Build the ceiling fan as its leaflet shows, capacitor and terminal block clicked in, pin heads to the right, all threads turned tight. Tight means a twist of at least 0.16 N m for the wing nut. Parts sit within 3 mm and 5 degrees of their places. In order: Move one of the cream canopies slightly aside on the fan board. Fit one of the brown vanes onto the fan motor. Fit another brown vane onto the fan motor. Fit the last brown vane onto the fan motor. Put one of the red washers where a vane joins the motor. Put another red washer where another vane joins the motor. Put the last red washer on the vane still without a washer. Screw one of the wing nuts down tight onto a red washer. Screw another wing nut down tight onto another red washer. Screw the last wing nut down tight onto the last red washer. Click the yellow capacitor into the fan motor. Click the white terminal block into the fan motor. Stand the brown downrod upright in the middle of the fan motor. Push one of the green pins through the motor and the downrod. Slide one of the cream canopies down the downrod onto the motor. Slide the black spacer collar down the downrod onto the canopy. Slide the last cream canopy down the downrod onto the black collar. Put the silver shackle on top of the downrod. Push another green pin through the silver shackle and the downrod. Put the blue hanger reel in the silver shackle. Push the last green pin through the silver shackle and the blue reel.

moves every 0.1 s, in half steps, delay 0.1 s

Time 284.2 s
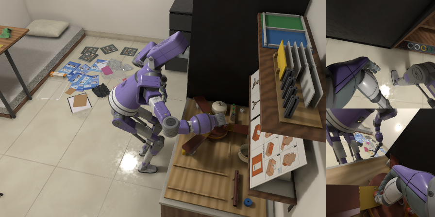C545 R568826527499600499490500600005t515532625i515561625m507544574r490540566e506778489 L481917688442561445435425486096t515512623i521394624m504394625r487393622e439819713

R501500498500616500500
R501500498500610500500
R502500501501604498500
R502498501501594498500
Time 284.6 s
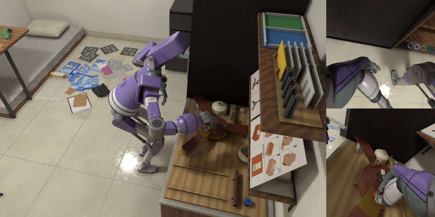C545 R568826527498600499567502574006t515532624i515561625m507544574r490540566e487775484 L481917688442561445435425486096t515512623i521394624m504394625r487393622e439819713

R500498500501588498500
R500500500501588498500
R501500498500588500500t501501501
R503500499500594500500
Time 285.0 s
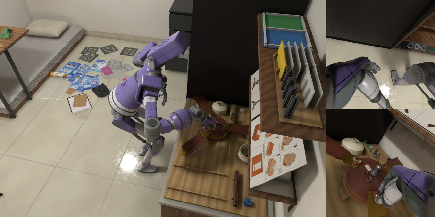C545 R567826527499600500599501517006t514532624i515561625m507544574r490540566e480774483 L481917688442561445435425486096t515512623i521394624m504394625r487393622e439819713

R503500499498604499500t502501501
R501500498498612499500e593516517
R501500498500616500500t502502499
R503498499498594499500t502502499
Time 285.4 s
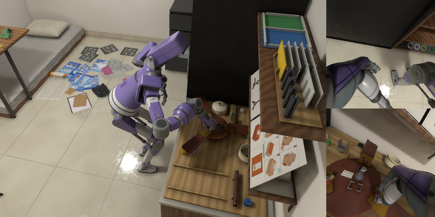C545 R568826527500600501582501442006t514531625i515561625m507544574r490540566e492777485 L481917688442561446435425486096t515512623i521394624m504394625r487393622e439819713

R500500500497548501500
Rt503503499
R500500500499502502500t503503499
Rt503503499
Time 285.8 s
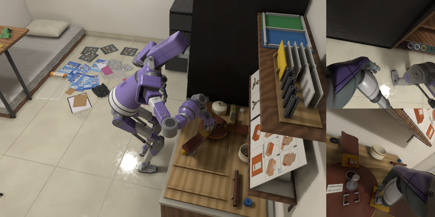C545 R568826527500600500559500420006t514531625i515561625m507544574r490540566e504779489 L481917688442561446435425486096t515512623i521394624m504394625r487393622e439819712

Rt503503499
hold
R502496501502478501500t503504499
R502490501503434499500i500501500
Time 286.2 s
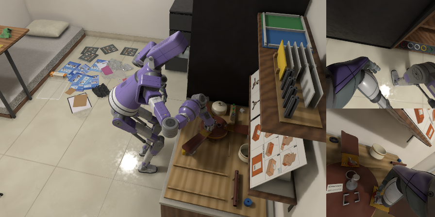C545 R568826527499600500561500421006t515532624i515561625m507544574r490540566e505779489 L481917688442561445435425486096t515512623i521394624m504394625r487393622e439819712

R500484500503400499500
R499482502501390498500t502503500
R499484502501392498500t500500501
R500488500501396498500t498498501i500499500
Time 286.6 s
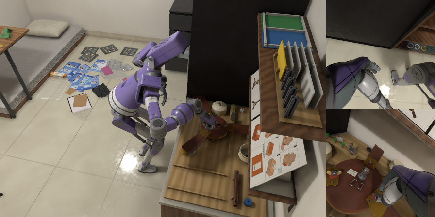C545 R568823527499600500598501479003t517535624i515562625m507544574r490540566e488775484 L481917688442561445435425486096t515512623i521394624m504394625r487393622e439819712

R501492498503404499500
R501496498503408499500
R500500500503408499500t499499500
R500500500501406498500
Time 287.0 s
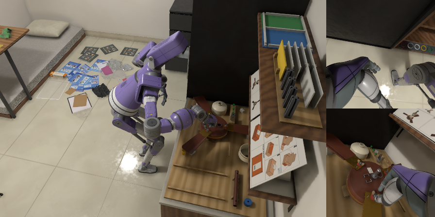C545 R568822527499600500588501547004t516533624i516561625m507544574r490540566e480773483 L481917688442561445435425486096t515512623i521394624m504394625r487393622e439819712

R500500500500400500500
R500500500500396500500e570512509
R499500502501388498500i500501500
R500500500501386498500e598510526
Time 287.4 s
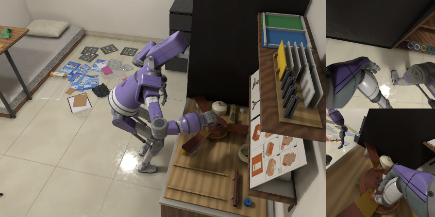C545 R568822527500600500533500594005t515533625i516561625m507544574r490540566e490775484 L481917688442561446435425486096t515512623i521394624m504394625r487393622e439819712

R499502502500382500500
R502498501498384499500
R500500500497384501500e591502547
R500504500497394501500
